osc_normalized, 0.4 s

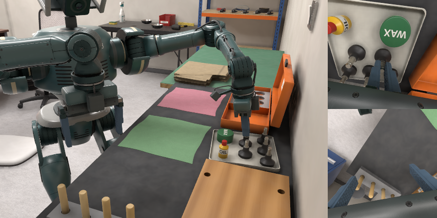R 474 -78 161, 0 0 -100, 0 100 0, 110. L 504 398 55, 15 13 -98, -64 77 0, 10. Base. Camera 1051 -230 494, -78 46 -42, 50 86 1

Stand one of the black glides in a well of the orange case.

[0.000, 0.000, 0.000, 0.000, 0.000, 0.000, -1.00, -0.059, 0.067, 0.392, 0.000, 0.000, 0.000, 0.86, 0.000, 0.000, 0.000]
